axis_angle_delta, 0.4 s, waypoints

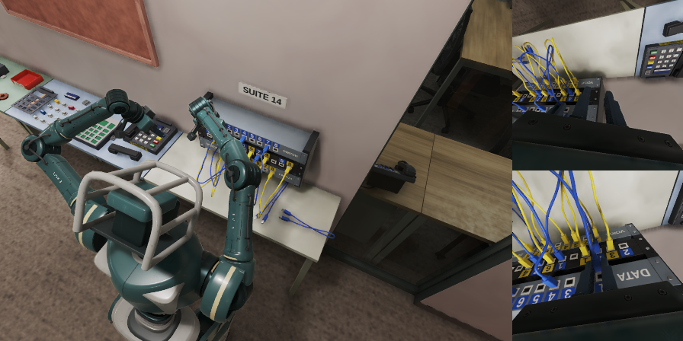R 546 118 1057, 37 -1 -93, 1 100 -1, 14. L 414 288 1109, 39 -18 -90, 40 92 0, 26. Base. Camera -128 -345 1929, 54 23 -81, 44 -90 4

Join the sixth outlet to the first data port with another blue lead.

right position: 1.0 -0.2 0.0; rotation: 0.71 0.71 0.00 0.7; gripper: 0.0
left position: 0.0 0.0 0.0
base: 0.0 0.0 0.0
